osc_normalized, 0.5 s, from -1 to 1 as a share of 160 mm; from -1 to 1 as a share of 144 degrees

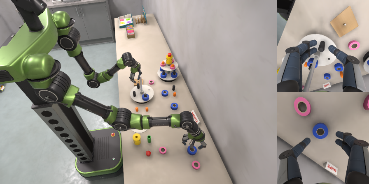R 749 -398 77, -1 1 -100, -83 56 1, 67, tips 0 -43 145, 12 42 146, -12 42 147. L 481 198 120, -5 -10 -99, 80 60 -9, 30, tips 0 24 145, 12 -24 147, -12 -23 147. Base. Camera 438 -803 1044, 3 68 -73, 99 -13 -7

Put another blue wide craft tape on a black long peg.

[0.013, -0.020, -0.084, 0.000, 0.000, 0.000, -0.06, 0.000, 0.000, 0.000, 0.000, 0.000, 0.000, 0.000, 0.000, 0.000, 0.193, 0.588, 0.177, 0.026, -0.011, 0.040, 0.53, 0.000, 0.000, 0.000, 0.000, 0.000, 0.000, 0.000, 0.000, 0.000, 0.000, 0.000, 0.000]
